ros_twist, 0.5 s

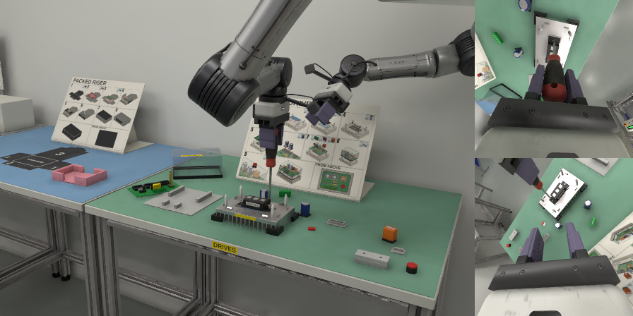R 428 -25 1107, -6 72 -69, 96 -14 -23, 42. L 389 150 1068, 0 1 -100, -51 86 0, 33. Base. Camera -542 782 1349, 83 -48 -28, -49 -87 1

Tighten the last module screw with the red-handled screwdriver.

right_twist: {linear: {x: 0.000, y: 0.000, z: 0.000}, angular: {x: 0.00, y: 0.00, z: 0.00}}
right_gripper: {position: 0.042}
left_twist: {linear: {x: 0.000, y: -0.001, z: -0.016}, angular: {x: -0.01, y: -0.01, z: -1.04}}
left_gripper: {position: 0.020}
cmd_vel: {linear: {x: 0.000, y: 0.000}, angular: {z: 0.000}}
